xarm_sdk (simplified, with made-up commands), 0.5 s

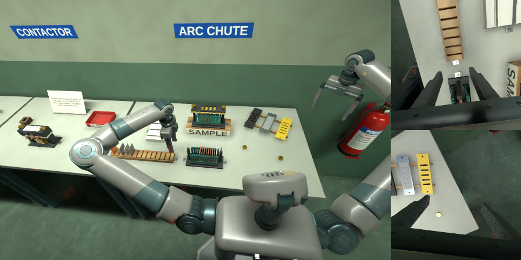R 602 -360 278, 0 0 -100, -58 -81 0, 128. L 441 402 133, 0 -1 -100, 100 0 0, 66. Base. Camera -168 156 923, 67 13 -73, 13 -99 -6
right.set_servo_cartesian([601.8, -359.5, 277.6, -179.9, -0.1, -35.6])
right.set_gripper_position(850)
left.set_servo_cartesian([440.7, 402.3, 132.9, 179.9, 0.8, 89.9])
left.set_gripper_position(439)
base.move(0.0, 0.0, 0.0)

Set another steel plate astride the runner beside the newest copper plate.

right.set_servo_cartesian([601.7, -359.3, 277.7, -179.9, -0.1, -35.6])
left.set_servo_cartesian([442.3, 545.7, 132.2, 180.0, 0.1, 89.9])
base.move(0.0, 0.1, 0.0)
